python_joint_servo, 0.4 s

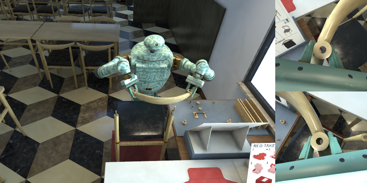R joints 110 37 -58 90 123 -110 -135, 617 -152 1120, 42 39 -82, 68 -73 1, 35. L joints 104 45 -49 94 126 -118 -131, 602 220 1119, 45 -36 -82, -63 -78 0, 35. Torso joints 208. Base. Camera 1596 -198 1976, -76 5 -65, 2 100 5
right.servo_j([1.912, 0.647, -1.016, 1.568, 2.148, -1.920, -2.350])
right.gripper.move(0.035)
left.servo_j([1.814, 0.780, -0.859, 1.645, 2.202, -2.059, -2.289])
left.gripper.move(0.035)
torso.move(0.208)
base.move(0.000, 0.000, 0.000)

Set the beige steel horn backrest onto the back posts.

right.servo_j([1.913, 0.645, -1.016, 1.570, 2.145, -1.917, -2.347])
right.gripper.move(0.025)
left.servo_j([1.811, 0.783, -0.854, 1.647, 2.203, -2.057, -2.298])
left.gripper.move(0.025)
base.move(0.010, -0.079, 0.000)
